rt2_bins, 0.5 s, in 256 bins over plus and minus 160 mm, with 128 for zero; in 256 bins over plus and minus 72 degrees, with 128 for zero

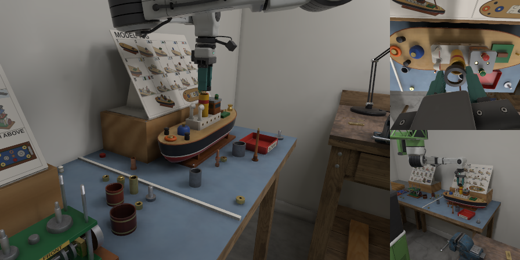R 626 -277 238, 0 0 -100, -1 -100 0, 41. Base. Camera 389 567 376, 29 -90 -32, -95 -31 3

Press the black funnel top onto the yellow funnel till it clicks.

0 131 124 122 128 128 128 172 128 128 128
